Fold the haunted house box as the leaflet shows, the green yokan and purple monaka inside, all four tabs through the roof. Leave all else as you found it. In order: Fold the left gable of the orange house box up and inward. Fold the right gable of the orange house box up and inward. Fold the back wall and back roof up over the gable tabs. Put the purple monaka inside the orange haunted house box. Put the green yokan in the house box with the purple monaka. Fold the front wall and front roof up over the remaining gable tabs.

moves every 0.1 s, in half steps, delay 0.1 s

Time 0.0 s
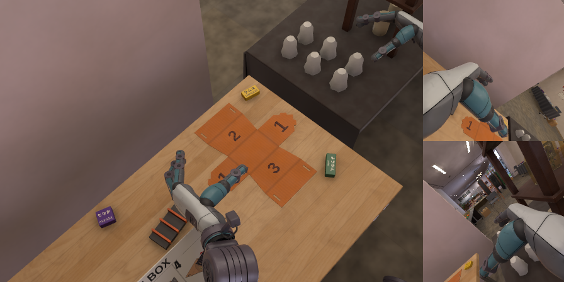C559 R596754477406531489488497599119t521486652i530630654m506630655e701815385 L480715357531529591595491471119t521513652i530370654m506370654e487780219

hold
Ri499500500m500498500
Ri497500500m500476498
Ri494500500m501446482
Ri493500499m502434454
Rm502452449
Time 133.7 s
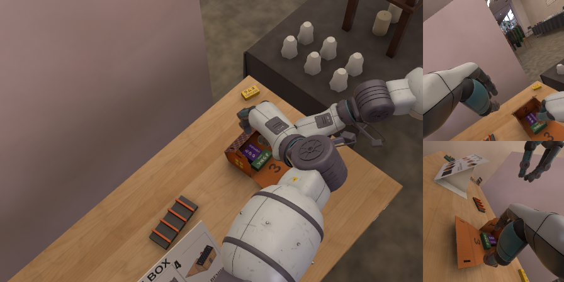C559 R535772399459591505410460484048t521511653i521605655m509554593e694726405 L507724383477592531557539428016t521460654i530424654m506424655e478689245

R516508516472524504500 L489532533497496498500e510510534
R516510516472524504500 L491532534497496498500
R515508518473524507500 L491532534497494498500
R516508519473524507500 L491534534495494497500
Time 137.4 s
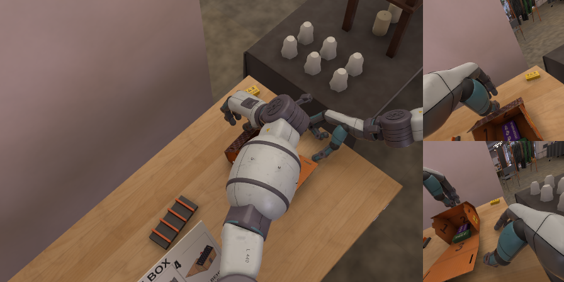C559 R548792412425558468460500592049t521511653i521605655m509554593e708728396 L498767417486598513573520435016t521460654i530424654m506424655e492716281

L500512500
L500512500
L500512500
L500500500t500501500
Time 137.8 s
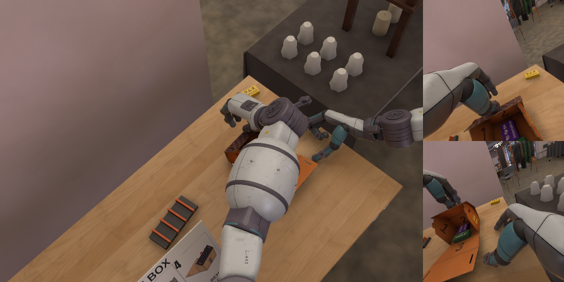C559 R548792412425558468460500592049t521511653i521605655m509554593e708728396 L498769417486598513573520435014t522459653i530424654m506424655e492718281

hold
Lt500502500
Lt500501500
hold
hold
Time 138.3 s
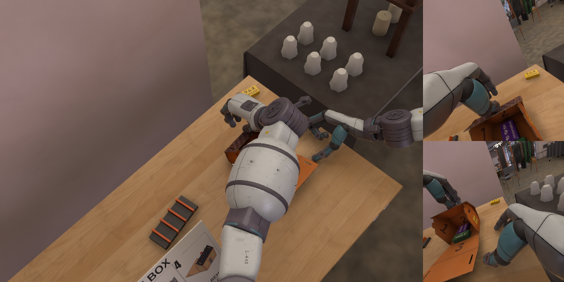C559 R548792411425558468460500592049t521511653i521605655m509554593e708728396 L498769417486598513573520435015t521460653i530424654m506424655e492718281

R493500489
R483500478
R478500471
R479494473 L498500499t500501500
R483474485
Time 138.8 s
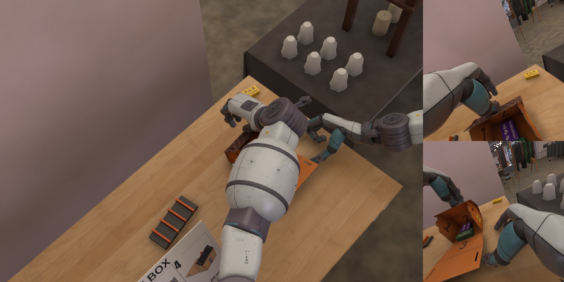C559 R544792407425558468460500592049t521511653i521605655m509554593e705728399 L498769417486598513573520435015t522460653i530424654m506424655e492718281

R483454497
R480448507
R472452511
R466456517
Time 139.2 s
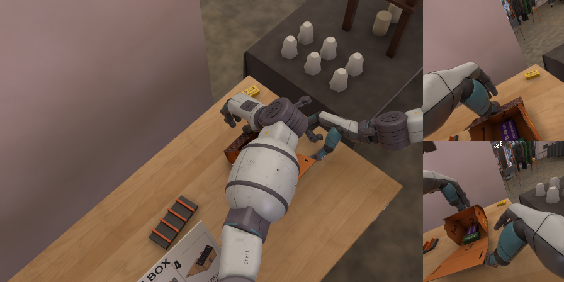C559 R541783407425558468460500592049t521510653i521605655m509554593e703728400 L498769417486598513573520435016t521461653i530424654m506424655e492718281

R463460520
R460462520
R459464522
R457468525
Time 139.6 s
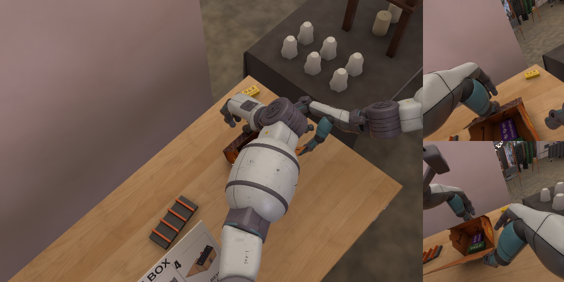C559 R533775411426558467460500592049t521510653i521605655m509554593e697727403 L498769417486598513573520435016t521460653i530424654m506424655e492718281

R457474525
R460480525t500501500
R464484525t501501500
R469488521
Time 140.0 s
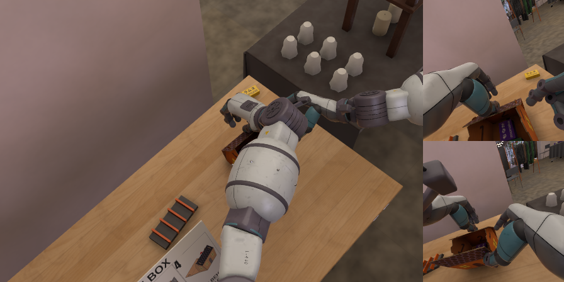C559 R525770416426558467460500592049t521510653i521605655m509554593e689726407 L498769417486598513573520435015t521460653i530424654m506424655e492718281

R475492518t501501500
R479494515 Lt500501501
R484496516t501502500
R489498510
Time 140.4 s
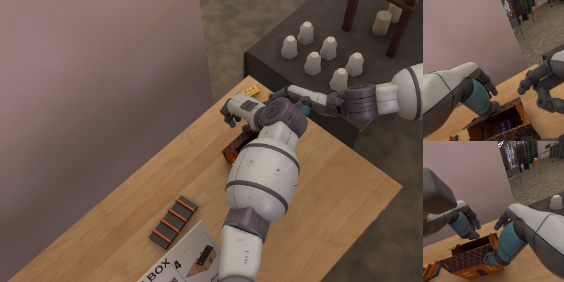C559 R520769420426558467460500592050t520509653i521605655m509554593e685725409 L498769417486598513573520435013t521458653i530424654m506424655e492718281

hold
Rt502503500 Lt500505501
hold
R497500501 Lt500506501
R495500504t503504500
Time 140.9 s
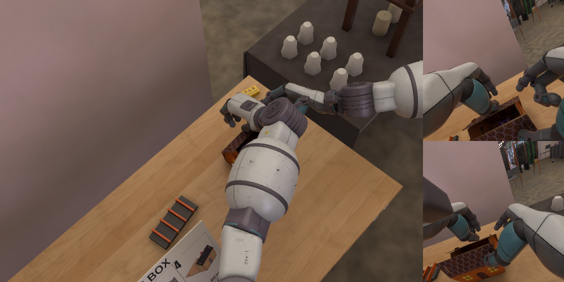C559 R519769420426558468460500592050t520509653i521605655m509554593e684725409 L498768417486598513573520435013t521457653i530424654m506424655e492718281

R492502505e490492506 Lt500507501
R491502507
R490502508 Lt500508501
R490506508500502500500t503505501
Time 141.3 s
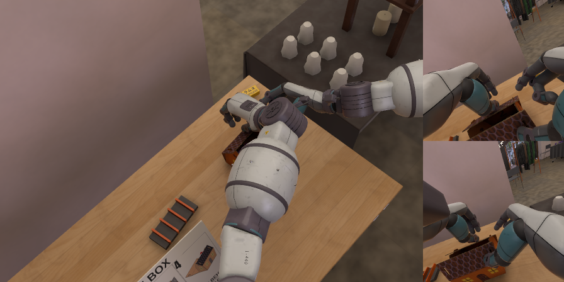C559 R518769421426558467460500592050t521509653i521605655m509554593e683724410 L497768417486598513573520435014t521458653i530424654m506424655e492718281

R490508508 Lt501508502
R490508508t503505501 Lt501508502
R491508507 Lt501509502
Rt503505500
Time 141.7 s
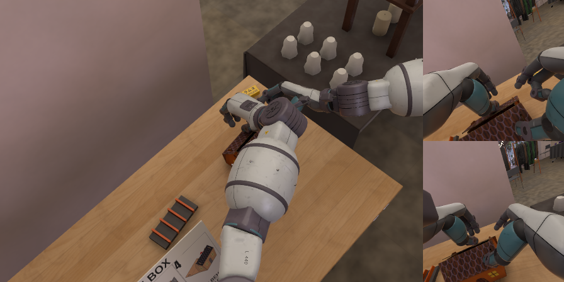C559 R516770423425558468460500592050t521509653i521605655m509554593e681724410 L497768417485598514573520435014t521459653i530424654m506424655e492718281

R496504502
hold
Rt502506500 Lt502510502
R500500500 L502502501
R506492494t501506500 L500494504
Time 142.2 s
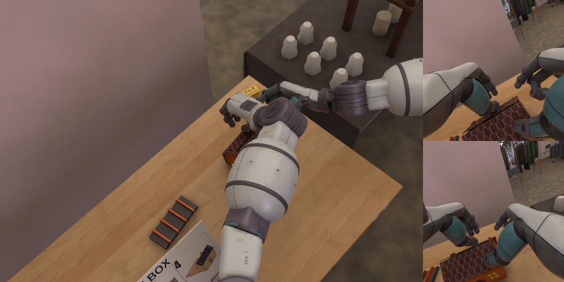C559 R516770423425558468460500592049t522510653i521605655m509554593e681724410 L497768417486598514573520435015t521460653i530424654m506424655e492718281

R514482492t501504500i500502500 L496480507
R528468503t500498500i500506500 L493462508
R543458518t499489500i500509500 L491446507t500499499i500498500m500498499
R550450533t498485500i500511500 L492436498t499498499i500495500m500494500e500466496
